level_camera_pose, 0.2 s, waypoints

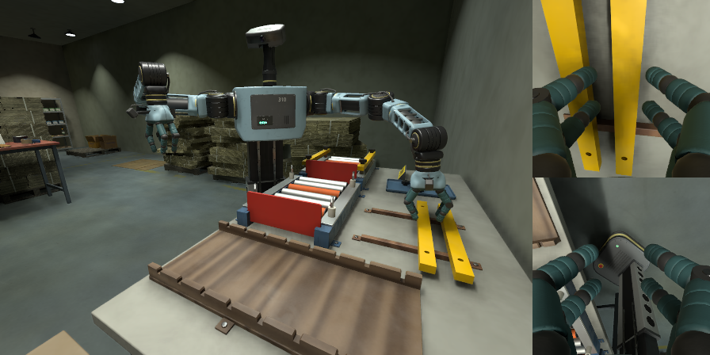R -335 119 769, 0 100 0, -78 0 63, 39, tips 19 -28 131, 19 28 131, -19 28 131, -19 -28 131. L 467 315 647, 11 99 -7, -85 12 51, 42, tips 19 29 131, 19 -29 131, -19 -29 131, -19 29 131. Base. Camera 379, -1 28 96, 100 3 0
R416530442500600500422500563039t500500500i500500500m500500500r500500500 L617579412511599493415512551042t500500500i500500500m500500500r500500500 B500500500

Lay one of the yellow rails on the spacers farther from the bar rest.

Rr500499500 Lt500501500
